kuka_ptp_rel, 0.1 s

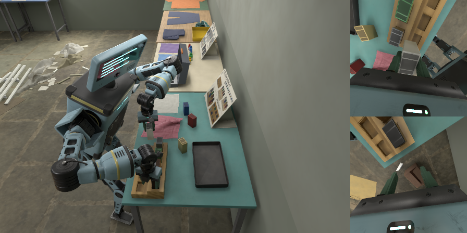R joints 143 64 -121 113 102 -83 -41, 436 -345 1006, -2 1 -100, 100 -8 -2, 60. L joints 133 12 -97 123 105 -77 41, 302 -4 1023, 1 0 -100, -92 -39 -1, 37. Torso joints 442. Base. Camera 754 -939 1975, -23 73 -64, 96 28 -2

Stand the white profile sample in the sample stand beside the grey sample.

R: PTP_REL {A1 0.02, A2 -0.01, A3 0.01, A4 0.05, A5 0.00, A6 -0.01, A7 0.06}
L: PTP_REL {A1 -1.18, A2 -1.94, A3 -0.91, A4 0.45, A5 -2.02, A6 0.87, A7 0.06}
L: GRIP(0.0)
